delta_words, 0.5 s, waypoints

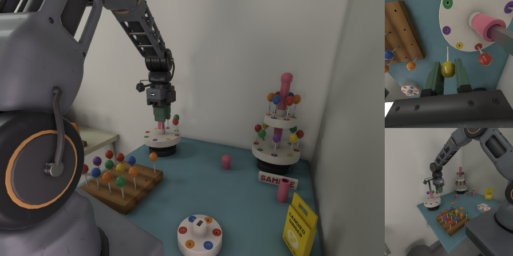R -106 210 658, -1 100 -1, 40 1 92, 22. Base. Camera 385, 0 36 93, 100 1 0

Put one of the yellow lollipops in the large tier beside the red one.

R right 18 down 7 away 22 tipaway 0 close 6 B500500500
